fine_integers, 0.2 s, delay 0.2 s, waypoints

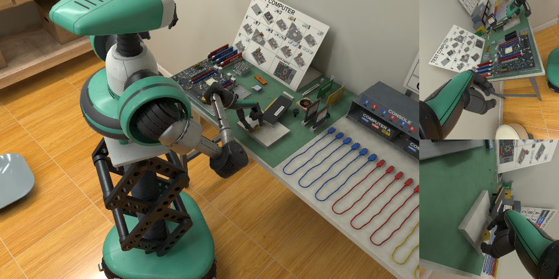R 440 -45 887, 21 -69 -69, 96 28 2, 20, tips 15 22 124, 15 71 125, 7 44 74, -10 40 66, -22 39 60. L 293 572 1024, 1 0 -100, -73 68 0, 13, tips 15 -33 125, 24 -61 126, 7 -61 126, -10 -41 66, -21 -39 59. Base. Camera -123 -951 1964, 25 62 -74, 92 -38 -1
43982,-4515,88679,14580,19318,-6013,2023,1456,2228,12414,1533,7148,12512,655,4354,7425,-994,4000,6576,-2163,3894,5954,29348,57221,102437,-12552,28709,15,1312,1538,-3262,12474,2402,-6086,12610,673,-6062,12554,-971,-4065,6601,-2135,-3947,5947,0,0,0

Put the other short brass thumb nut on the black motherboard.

43988,-4509,88658,14284,19033,-6212,2037,1370,2209,12412,1528,7134,12508,653,4362,7444,-1000,3999,6563,-2143,3896,5959,29407,57156,102439,-12551,28710,7,1373,1542,-3225,12474,2400,-6080,12606,678,-5986,12555,-972,-4064,6612,-2094,-3951,5923,34,-30,-3
